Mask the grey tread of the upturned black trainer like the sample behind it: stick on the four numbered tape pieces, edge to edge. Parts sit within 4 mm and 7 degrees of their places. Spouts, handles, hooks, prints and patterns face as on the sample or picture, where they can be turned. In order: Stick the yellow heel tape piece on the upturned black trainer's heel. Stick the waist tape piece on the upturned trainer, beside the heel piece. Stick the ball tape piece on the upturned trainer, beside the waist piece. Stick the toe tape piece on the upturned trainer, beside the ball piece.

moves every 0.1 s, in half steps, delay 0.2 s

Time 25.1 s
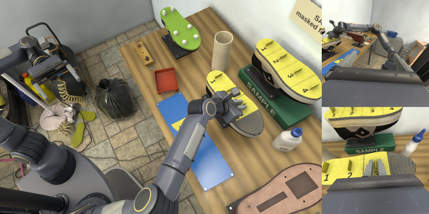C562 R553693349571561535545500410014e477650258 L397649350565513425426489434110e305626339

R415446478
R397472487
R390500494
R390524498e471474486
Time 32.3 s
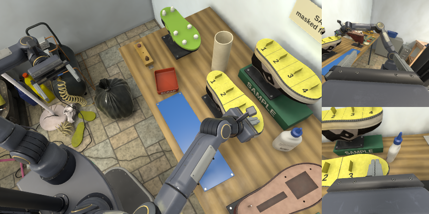C562 R562692331571561536545500411001e476647246 L397649350565513425426489434110e305626339

hold
hold
hold
hold
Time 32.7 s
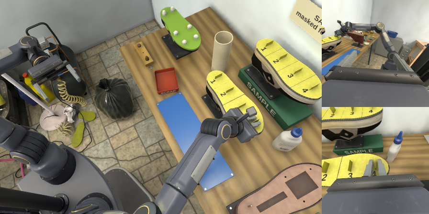C562 R562693331571561536545500411014e476648246 L397649350565513425426489434110e305626339

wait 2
R481482489500500500540
R461460480500500500540
R445440471500500500540
R438440467498500500540
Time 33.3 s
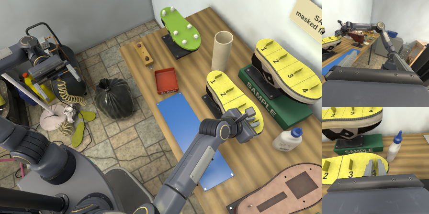C562 R560691330571561536545500411014e475647246 L398649350565513425426489434110e305626339

R432446466500500500540
R432456466500500500540
R440464469500500500540
R451472475500500502540
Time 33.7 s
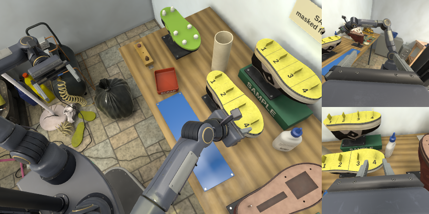C562 R546679323571561536545500411048e464637238 L397649350565513425426489434110e305626339

R473484485500500502540
R490494493500500500532
hold
hold
